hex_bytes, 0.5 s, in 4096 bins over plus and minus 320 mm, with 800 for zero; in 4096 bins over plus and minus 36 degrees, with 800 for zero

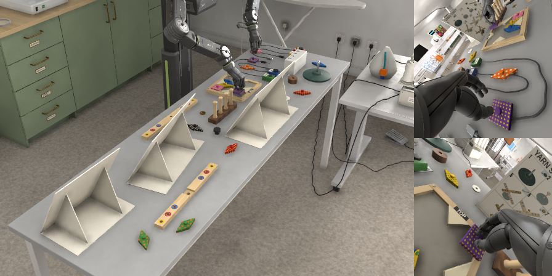R 157 1187 2208, 0 100 1, 89 1 -45, 7, tips 13 29 105, 20 48 105, 5 50 105, -8 35 51, -18 34 46. L 270 1173 2648, 0 100 0, -30 0 95, 27, tips 12 -19 104, 20 -59 105, 6 -59 105, -8 -34 56, -18 -33 50. Base. Camera 1249, 0 56 83, 100 1 0

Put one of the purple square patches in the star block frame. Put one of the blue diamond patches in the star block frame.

8007FD8057EE7FB802FFF8008008008008008008008008008008008008008008007FF803803800800800A99800800800800800800800800800800800800800800800800800800
